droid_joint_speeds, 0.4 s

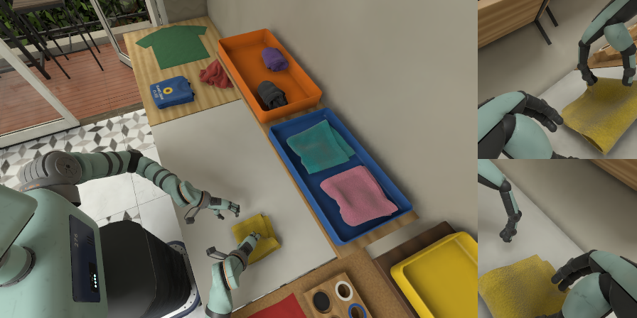R joints 34 34 -37 112 44 -76 64, 499 -77 853, 12 22 -97, 94 29 18, 44, tips 12 11 105, 18 68 105, 3 68 105. L joints 30 33 -44 115 27 -65 74, 476 37 847, 22 -36 -91, -93 22 -31, 45, tips 12 -11 104, 18 -68 105, 4 -68 106. Torso joints 245. Base. Camera 405 -198 1696, 21 46 -86, 92 -39 1

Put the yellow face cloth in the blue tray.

[-0.43, 0.02, 0.19, 0.21, -0.40, 0.21, 0.27, 0.40, 0.000, -0.005, 0.000, 0.000, 0.005, 0.000, 0.000, 0.006, 0.000, -0.05, -0.42, -0.01, -0.13, -0.30, -0.32, 0.34, 0.40, 0.001, 0.005, 0.000, 0.000, -0.004, 0.000, 0.000, -0.003, 0.000, 0.000, 0.000, 0.000, 0.000]
